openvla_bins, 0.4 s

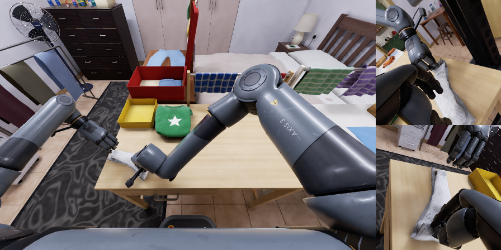R -198 202 584, 4 71 70, -74 -45 50, 0, tips 16 45 122, 24 54 125, 6 50 123, -13 48 121. L -385 106 604, 9 67 74, -92 -23 32, 45, tips 17 -16 123, 26 -78 125, 6 -78 124, -15 -78 121. Base. Head 0 50. Camera 1401, 0 -64 -77

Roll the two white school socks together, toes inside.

119 121 135 92 160 101 0 128 128 128 128 128 128 128 128 128 128 128 128 128 128 128 128 128 128 120 128 128 128 128 128 128 128 128 128 128 128 128 128 128 128 128 128
